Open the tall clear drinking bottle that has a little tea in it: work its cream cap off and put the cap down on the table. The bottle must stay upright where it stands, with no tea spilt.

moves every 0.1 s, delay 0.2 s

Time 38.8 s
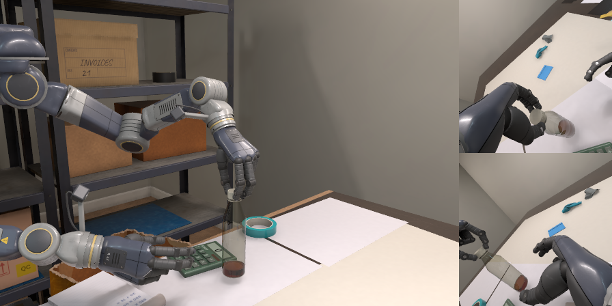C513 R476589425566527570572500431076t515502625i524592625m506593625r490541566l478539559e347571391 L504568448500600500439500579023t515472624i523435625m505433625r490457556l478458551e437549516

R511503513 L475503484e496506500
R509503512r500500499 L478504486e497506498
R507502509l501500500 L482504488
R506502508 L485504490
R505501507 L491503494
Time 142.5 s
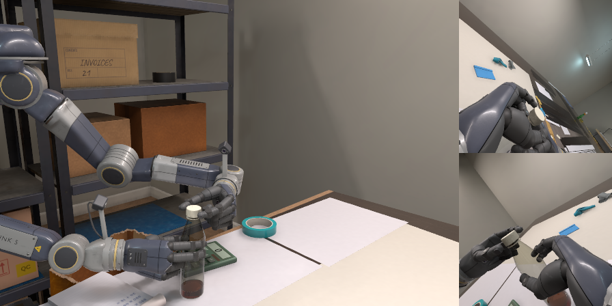C513 R483594437570524567571484431039t527525623i525581625m507578625r490543556l478542551e354568418 L486574438426505433433500574029t515483624i515424625m506457574r490460566l479461560e430567499

Lt500490500i500509500m500500501
Lt499497500i499503500m500500501
Lt500497500i500505500r500500501l500500501
Lt501491498i501510498m500500499
Lt503467488i505533487m500500497r500499498l501500498
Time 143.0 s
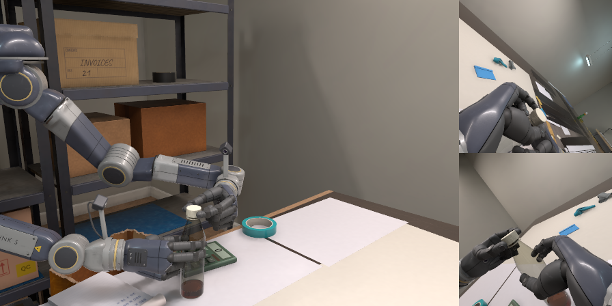C513 R483594437570524567571484431039t527525623i525581625m507578625r490543556l478542551e354568418 L486575438426505433433500574017t515475624i515431625m506456575r490460566l479461559e430567498

R496514500 Lt507449471i510548469r500500497
Lt509445464i511551461m500500497r500500497
Lt509445463i511552460m500500497r500500497l501500497
Lt508449465m500500497r500500497
Rt496547475m499470488 Lt507453469i513558460m500500497r500500497l500500498
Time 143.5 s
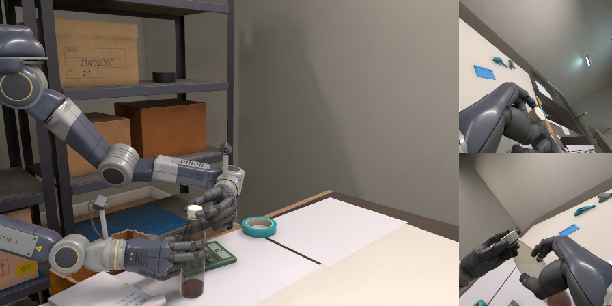C513 R483594437570524567571484431039t528525623i525581625m507578625r490543556l478542551e354568418 L486575437426505433433500574009t516468623i515431624m506456571r490460563l479461557e430567498

Lt507456470i514560459m500500497r500500497l500500498
hold
Lm500500497r500499497l500499498
L501500500501499500500
L501500501501495500500
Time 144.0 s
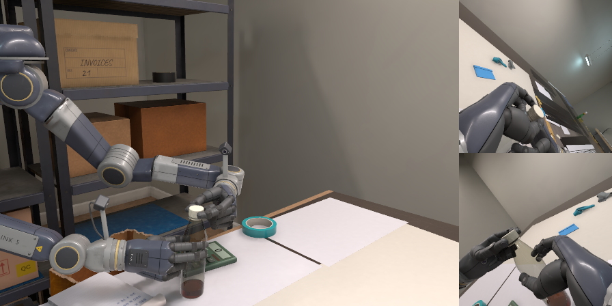C513 R484594437570524567571485431039t529525623i525581625m509578625r490543556l478542551e355567418 L486575437426505433433500574008t516465622i515428623m506456566r491460559l479461554e430567498

L500500501500491500500t506456470m500499498r499499499l500499499
L500500502500488500500
L500500502500487500500
L500500502500486500500i514560459r500499499l500499499
L501501502500487500500
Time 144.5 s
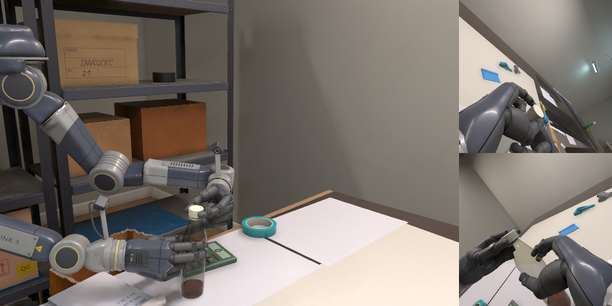C513 R484594437570524567571485431039t529526623i525581626m509578625r490543556l478542551e355567418 L485575438435505424424501565008t516464622i514427624m506455563r490459557l478459552e423572500

L502500501500491500500
Lt506459473i514562458r500499500
hold
hold
L501501503500491501500
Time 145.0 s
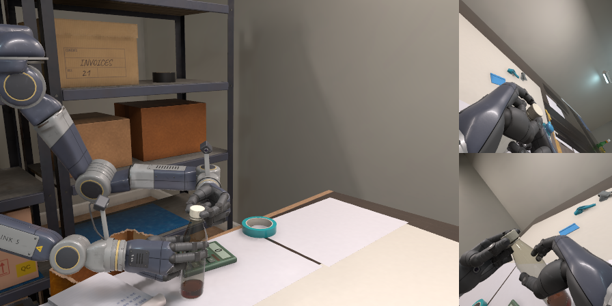C513 R484594437569524568572485432039t529526623i525582626m509579626r490543556l478542551e355567417 L485575438445505417417501555007t516462620i515425624m506455563r490457556l478458551e414578499

L500501504500485500500
L501500503501488500500
Lt506461475
L504501501500497500500
hold
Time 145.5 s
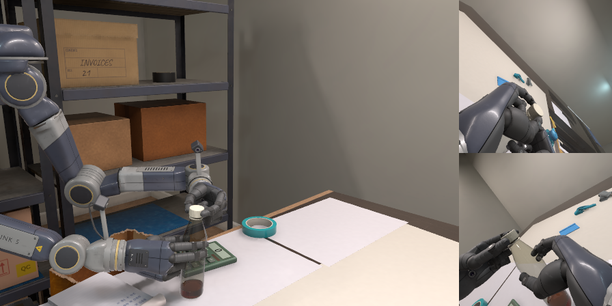C513 R483594437569525568572485432039t529526623i525582626m509579626r490543556l478542551e355567417 L485575438455505411411500545007t515461620i515424624m506455563r490457556l478458551e408581498

L502500501
L502500501
Lt504469483i510554473
L503500501500500500500t501489496i503523496
L504500500500501500500t500501500i500499500
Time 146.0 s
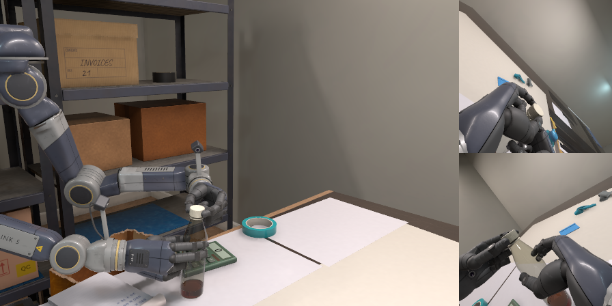C513 R484594437569525568572485432039t529526623i525582626m509579626r490543556l478542551e355567417 L485575438455505411411500545007t516461620i515424624m506455563r490457556l478458551e407581498

L503500500t500500499i499495499
L502500500500499500500t500499499i499493499
Lt500499499i500494500
Lt500515501i501493501m500501505r500501502l500502504
L500500500t500520502i501496501m500502507r500502506l500501503
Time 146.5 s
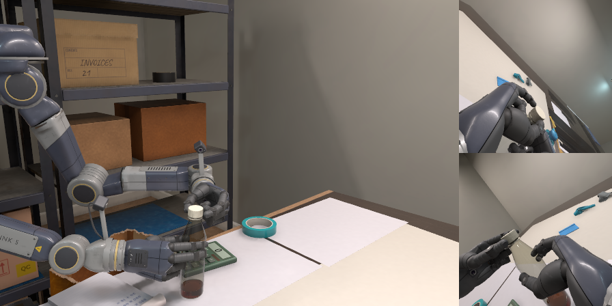C513 R483595437570525567571485431039t529526623i525582626m509578626r490543556l478542551e355568418 L486575438454505411411500546016t515469622i514421624m506455563r490457556l478458551e409580498

Lt500519502i500500501m500501507r500501504l501502505
Lt500507501i500504500m500500506l501500503
L500499500501500500500t500504501i500500501r500500502l500500503
L500497501506500500500t500510500i500490500m500499503l500500502e502497508
L501493502511500499500t500518500i500481500r500500502
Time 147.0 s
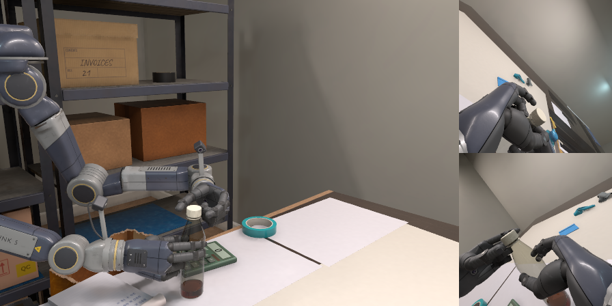C513 R483595437570524567571484431039t529525623i526581625m509578625r490543556l478542551e354568418 L486575438454505411411500546036t515489624i515418625m506457572r490459561l479460556e409580498

L501490504515500499500t500520498i500480498m500500501r500500502l500500501
L501488503519500499500r500500502l500500501
L501485503523499499500t500506499r500500502
L501484503526499499500
L501483502527499499500r500501501l501501501
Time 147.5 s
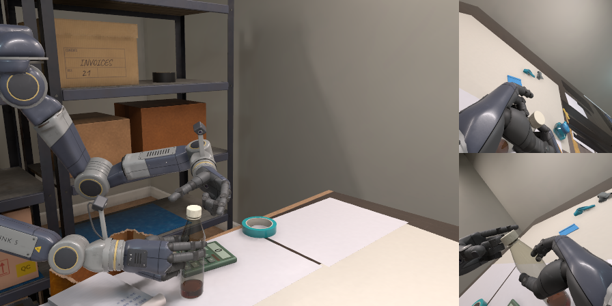C513 R483595437570524567571484431039t529525623i526581625m509578625r490543556l478542551e354568418 L487571440455529416411489544071t515511623i515395624m506456574r490459564l478460559e412577503

L500482501527499499500r500501501
L499482500528500499500
L498482498528500498500
L497482496528499498500e534461507
L495484493527499499500e534459501
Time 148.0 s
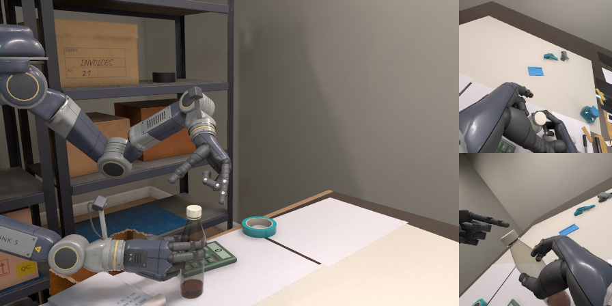C513 R483595437570524567571484431039t529525623i526581625m509578625r490543556l478542551e354568418 L487563442457568441410471532072t515512623i515395624m506457574r490460566l479461560e425565511

Rt495548474m496471489 L492490490527500499500
L490496488526500499500
L492500489523499499500e523469486
L494503491520499499500e519466490
L495505494516500499500e515468492
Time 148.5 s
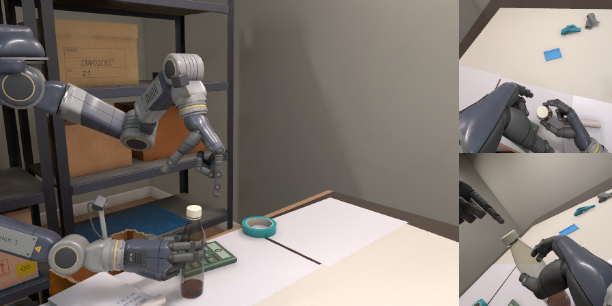C513 R483594437570524567571484431039t528525623i525581625m507578625r490543556l478542551e354568418 L484559438460590481408462514072t515512623i515395624m506457574r490460566l479461560e443545509

L496505496512500500500e511474493
L497503498507500500500e506485496
hold
hold
hold
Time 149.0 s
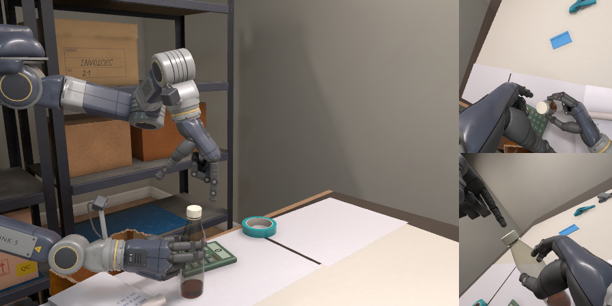C513 R483594437570524567571484431039t528525623i525581625m507578625r490543556l478542551e354568418 L482561437461592502408461504072t515512623i515395624m506457574r490460566l479461560e450531505

hold
Lt500502499i501497499m500499502
Lt500509496i502489495m499492519r499500508l500501503
Lt498516491i504481489m497462539r497483537l500498522
Lt498520486i505481486m494432533r496443547l495469544
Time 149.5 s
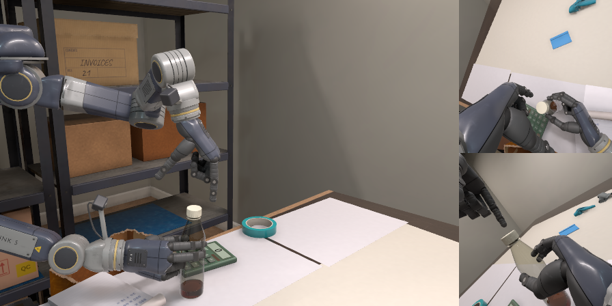C513 R483594437570524567571484431039t528525623i525581625m507578625r490543556l478542551e354568418 L482561437461592502408461504074t515513623i515393623m507456576r490460566l479461560e450531505

Lt500515488i504487489m498430513r496419529l490427530
Lt502508492m503453495r500436503l488422501
Lm503477492l495448479
Lr502485492l500480483
L500500500
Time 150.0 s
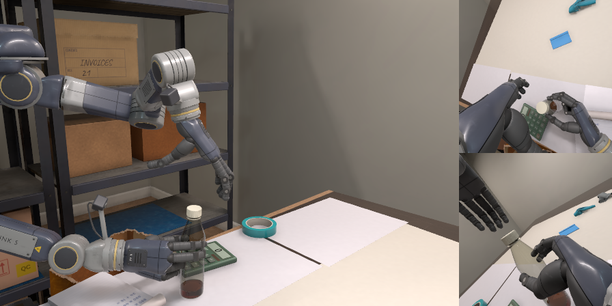C513 R483594437570524567571484431039t528525623i525581625m507578625r490543556l478542551e354568418 L482561437461592502408461504096t515536607i521371608m503376611r487381611l468387595e450531505

L500505500500503499500r500494496l501498497
L500513501499507498500
L501519502499511498500
L501523503499514497500
L500526502499515496500
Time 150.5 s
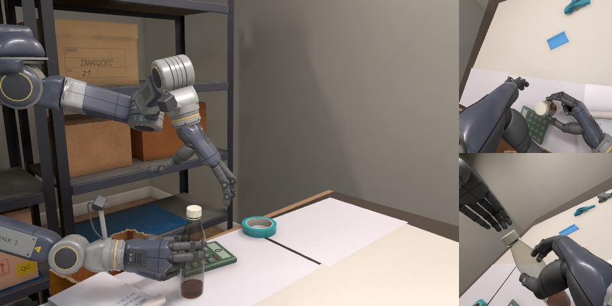C513 R483594437570524567571484431039t528525623i525581625m507578625r490543556l478542551e354568418 L482565437463593504408463511096t516536606i521371607m504370608r488370604l470377585e449532507

L500526501499515496500e491513510
L500525501499514497500e491511509
L500523501499513497500e491512507
L499521500499512497500e492511506
L499519500499511497500
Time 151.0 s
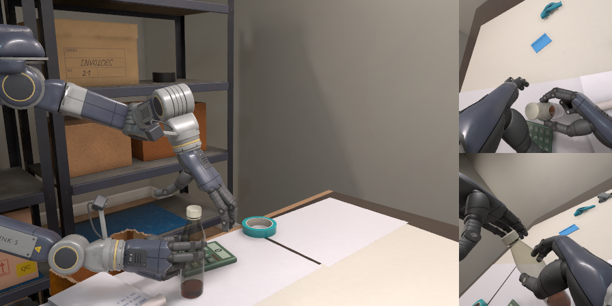C513 R483594437570524567571484431039t528525623i525581625m507578625r490543556l478542551e354568418 L483578438470595511412468536096t516536606i521371607m504370608r487369604l470377586e444540511

L499515500499509498500
L499511500499506499500
L499507500500504499500
hold
L500500500
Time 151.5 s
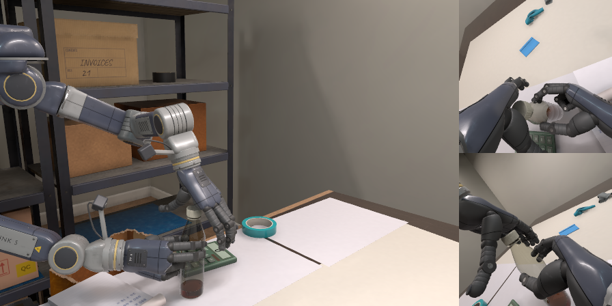C513 R483594437570524567571484431039t528525623i525581625m507578625r490543556l478542551e354568418 L483587439476596514419472551096t516536606i521371607m504370608r487369604l470377586e440545514

hold
hold
L500502500
L501504500
L501505500
L500505500
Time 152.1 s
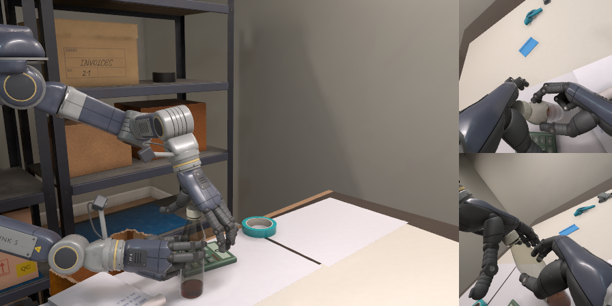C513 R483594437570524567571484431039t528525623i525581625m507578625r490543556l478542551e354568418 L484588439477596515419472552096t516536606i521371607m504370608r487369604l470377586e440545514

L499506500
L499506500
Lt499500500
L500504501
hold
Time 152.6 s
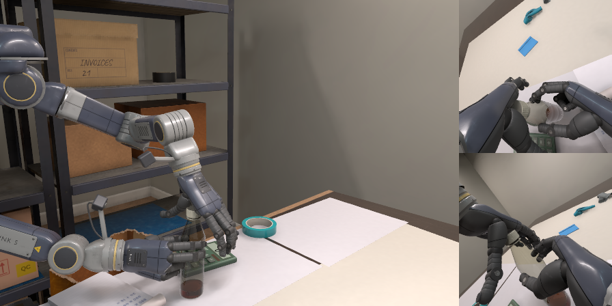C513 R483594437570524567571484431039t528525623i525581625m507578625r490543556l478542551e354568418 L484590439477596514419473552096t516536606i521371607m504370608r487369604l470377586e439547514

hold
L500506500
L500508500
L499509500
L500510501
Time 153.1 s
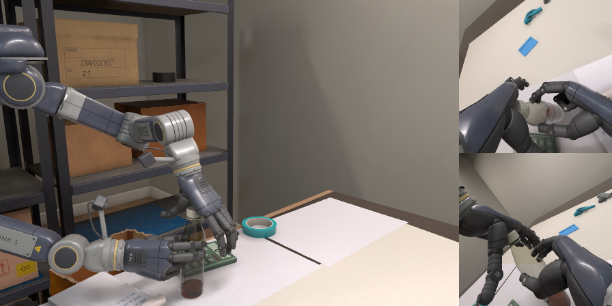C513 R483594437570524567571484431039t528525623i525581625m507578625r490543556l478542551e355568418 L484590438478596514419474552096t515536606i521371607m504370608r487369604l470377586e439547514

L500510501
L500511501
L500511501
hold
Lt499500499
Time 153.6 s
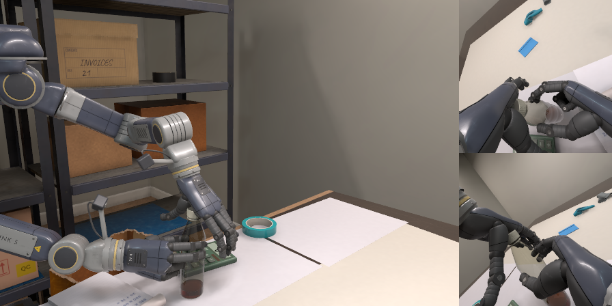C513 R483594437570524567571485431039t528526623i525581625m507578625r490543556l478542551e355567418 L484591438479597513419475553096t515536606i521371607m504370608r487369604l470377586e438548514

hold
hold
Rt495548473i496465490 L499511502
L498513502t500499501
L498514503
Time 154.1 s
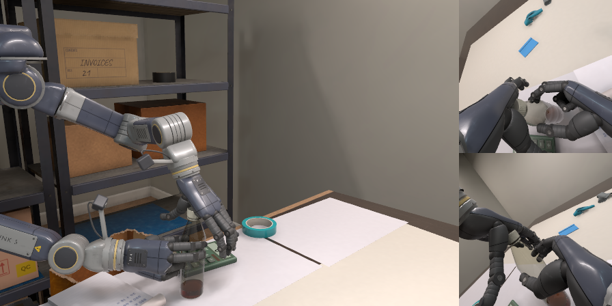C513 R483594437570524567571485431039t528525623i525581625m507578625r490543556l478542551e355567418 L484591438479597513419475553096t515537605i521371607m504370608r487369604l470377586e438548514

L498515503
Lt500499501
hold
hold
L499517502502498504500
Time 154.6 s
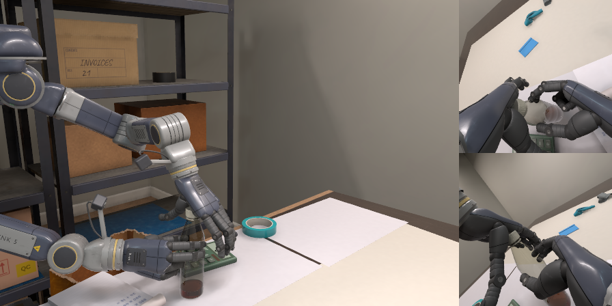C513 R483594437570524567571484431039t527525623i524581625m506578625r490543556l478542551e355568418 L483591439480597513418476553096t515537606i521371607m504370608r487369604l470377586e438549515

L499519502502497504500
L499520502503496504500
L500522503503493504500
L499522503503491504500e499504496
L499522503503489505500e500504496
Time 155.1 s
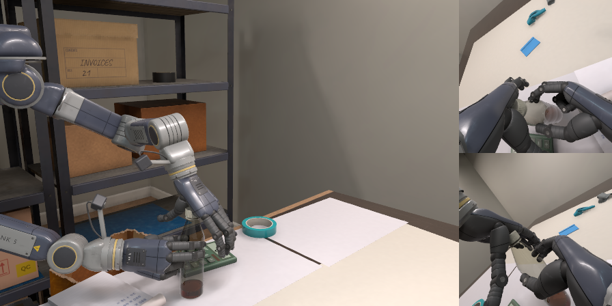C513 R482594437570524567571484431039t526526623i523581625m506578626r490543556l478542551e355567418 L483592438480597511416477549096t515537606i521371607m504370608r487369604l470377586e437549515

L499522502503487506500t500499501e501505494
L499522502503487506500
hold
hold
hold
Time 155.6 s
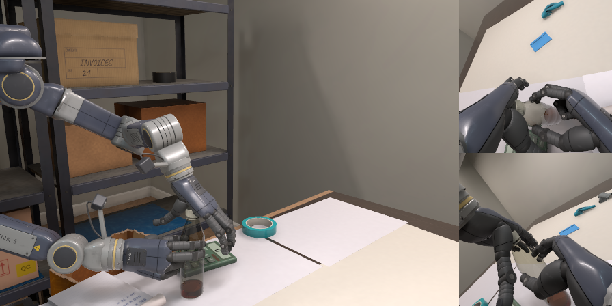C513 R482594437570524567571484432039t526526623i524581625m506578626r490543556l478542551e355567418 L483592438479598506408479534096t515536606i521371607m504370608r487369604l470377586e437550514

L499522504503493507500
L498522503503488507500
L498523503503486507500
L498523503503487507500
L498523503503487507500
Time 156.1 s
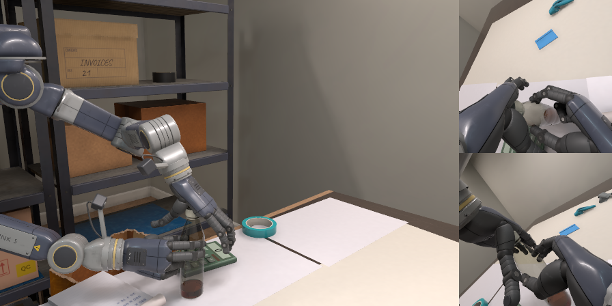C513 R482594437570524567571484432039t526525623i524581625m506578626r490543556l478542551e355567418 L482592437479598504405479524096t515536606i521371607m504370608r487369604l470377586e437551513

L498523503502487507500
L498523503502491507500t501500500
hold
hold
hold
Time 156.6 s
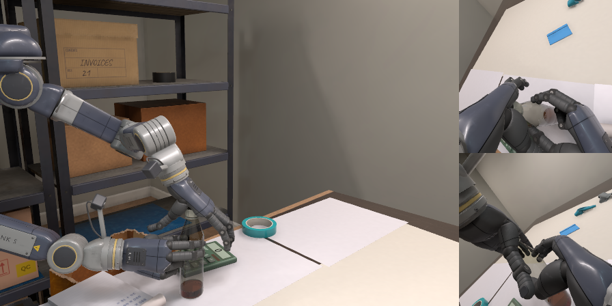C513 R482594438570524567571484432039t526525623i524581625m507578626r490543556l478542551e355567418 L482592437479598501403479508096t516536606i521371607m504370608r487369604l470377586e438552510

L498522503501494507500
L498523503500491507500t499500499
L498523503500493508500
Lt499499500
hold
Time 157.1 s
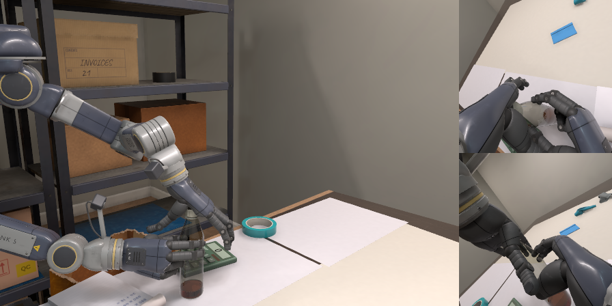C513 R482594438570524567572484432039t526525623i524581625m507578626r490543556l478542551e355568418 L482592437479598499402479502096t516537605i521371607m504370608r487369604l470377586e438553509

hold
L499522504501502507500e497503502
L499522504501506507500e496502504
L499523504500507507500t499498502e495503505
L498522505500507507500
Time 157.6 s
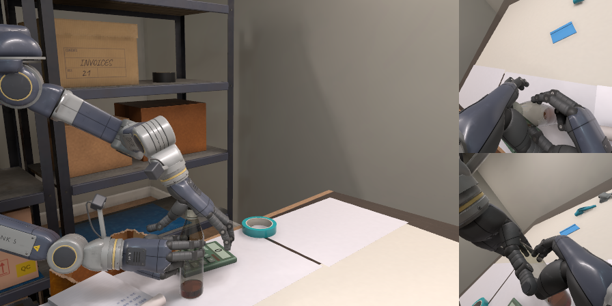C513 R482594438570524567572484432039t526525623i524581625m507578626r490543556l478542551e355567418 L482592437479598501402479505096t515537605i521371607m504370608r487369604l470377585e439552509

Lt499498502
L499523503501501507500
hold
hold
L499516504
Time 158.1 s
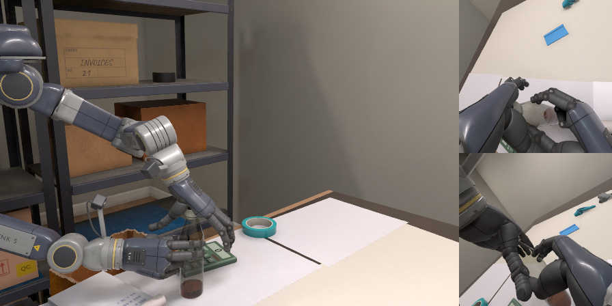C513 R482594438570525567571484432039t526525623i524581625m506578626r490543556l478542551e355567418 L482592437479598503403479513096t516536606i521371607m504370608r487369604l470376585e438551511

L500509503
Rt498549472i497466491m499471490 L501501502
L502492502
L501481502t498499500
Rt496547474m498470488 L501471501499501501500t498499500
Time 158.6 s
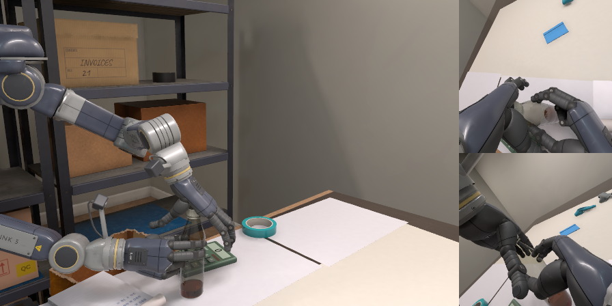C513 R483594438570524567571484432039t527525623i524581625m507578625r490543556l478542551e355568418 L483591438475597504404475512096t516536606i521371607m504370608r487369604l470376585e439550510

L500465499499502497500t500500499e508483503
L500463499498504493500t501501499e506483505
L501462499498504491500e505484505
L502463498498504491500t501501500
L503468497499504492500
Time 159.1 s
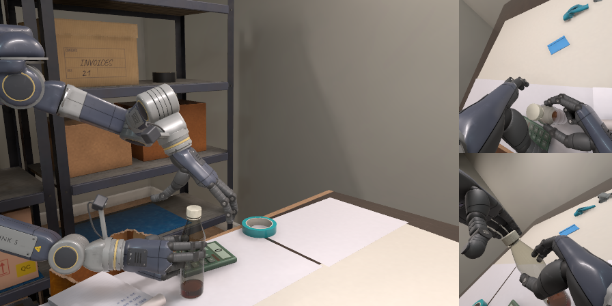C513 R483594437570524567571484431039t527525623i524581625m506578625r490543556l478542551e354568418 L484574438481598503403481517096t514536606i521371607m504370608r487369604l470376585e443543511

L503477498499503494500
L502488498
hold
L500500500
hold
